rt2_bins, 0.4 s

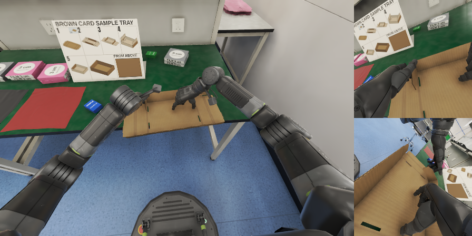R 568 -89 16, 13 1 -99, 0 100 1, 62, tips 15 -7 124, 14 96 126, 6 44 73, -10 40 65, -21 39 59. L 548 96 44, 6 -19 -98, -94 -33 1, 0, tips 64 -96 80, 24 -80 105, 5 -84 111, -13 -78 105, -32 -68 91. Base. Head -6 46. Camera 146 -7 529, 57 -7 -82, -10 -99 2

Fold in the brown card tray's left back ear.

0 128 128 128 128 128 128 94 128 128 128 128 128 128 128 128 128 128 128 128 128 128 128 131 110 127 129 128 130 255 128 128 128 128 128 128 128 128 128 128 128 128 128 128 128 128 128 128 128 128
